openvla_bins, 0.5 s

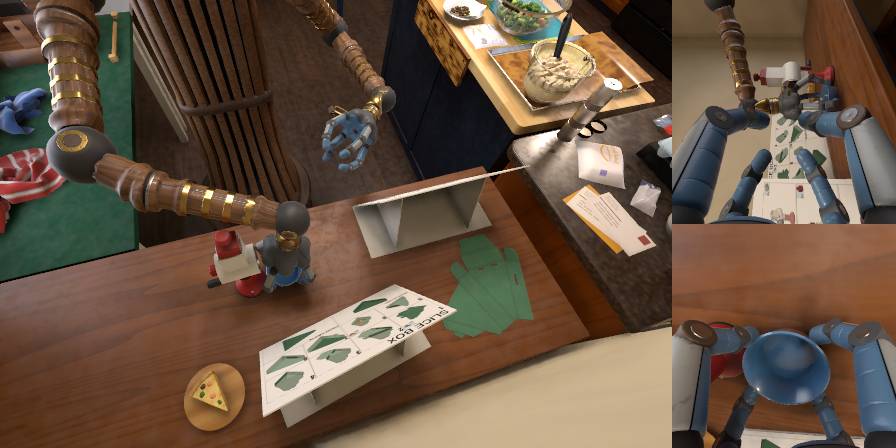R -151 132 937, -20 50 85, 86 49 -9, 90, tips 0 -54 178, 55 0 178, 0 55 179, -56 0 178. L 0 -200 939, -55 73 -41, -62 -2 79, 57, tips 0 38 179, 38 0 179, 0 -38 179, -38 0 179. Base. Camera 927, 3 -47 -88

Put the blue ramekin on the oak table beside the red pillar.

128 128 129 128 128 128 147 128 113 129 146 127 130 128 146 130 110 127 130 128 128 128 128 128 128 74 128 128 128 128 128 128 128 128 128 128 128 128 128 128 128
